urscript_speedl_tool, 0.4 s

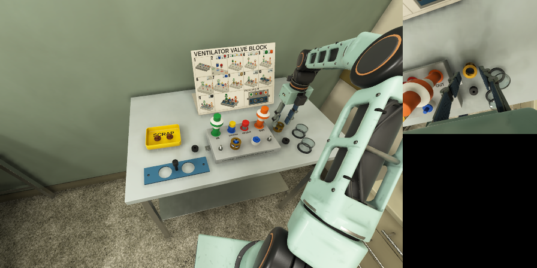R 363 555 567, 0 100 0, 98 0 22, 54. Base. Camera 611, 0 75 66, 100 0 0

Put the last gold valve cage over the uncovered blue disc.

speedl(in_tool([0.000, -0.001, 0.058, 0.00, 0.00, 0.00]), a=5)
rq_move(155)
set_base([0.000, 0.000, 0.000])
